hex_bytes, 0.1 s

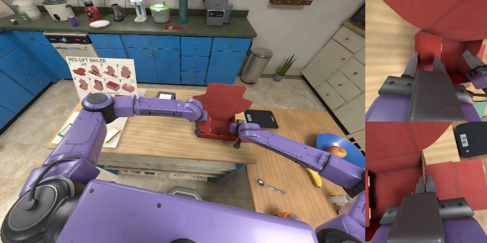R 306 623 391, 7 76 64, 99 0 -10, 7. L 110 582 402, 34 88 34, 93 -27 -24, 41. Base. Head 10 56. Camera 655, 0 83 56, 100 0 0

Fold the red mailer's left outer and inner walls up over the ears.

800800800800800800FFF7D37F28598D289D80090B800800800800800
